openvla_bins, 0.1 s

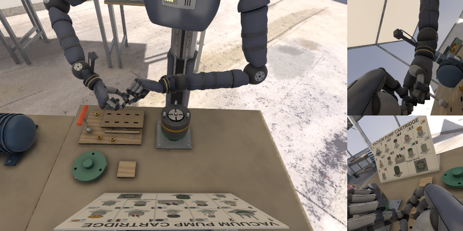R -184 -48 747, 87 31 39, 3 75 -66, 4, tips 18 32 107, 19 59 108, 7 45 64, -10 42 58, -22 41 52. L -174 -60 740, -69 73 1, 60 56 57, 0, tips 15 -39 124, 16 -55 125, 6 -44 71, -10 -40 63, -21 -39 56. Base. Camera 1490, 6 -66 -75

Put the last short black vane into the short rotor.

128 128 128 128 128 128 1 128 128 128 128 128 128 128 128 128 128 128 128 128 128 128 128 128 128 128 128 128 0 128 128 128 128 128 128 128 128 127 128 128 128 128 128 128 128 128 128
